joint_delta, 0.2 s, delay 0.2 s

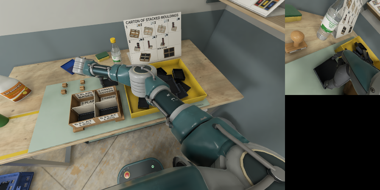R joints 74 -9 -89 44 43 -99 117, 646 62 28, 0 -1 -100, 45 -89 1, 54, tips 14 0 124, 22 95 126, 6 44 74, -10 40 66, -21 39 60. Torso joints 647. Base. Camera 123 -19 577, 55 -15 -83, -26 -97 0

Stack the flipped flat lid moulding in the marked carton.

R504501502505500493501504t500500501i500508498m500500501r500500500l500500500 B500500500
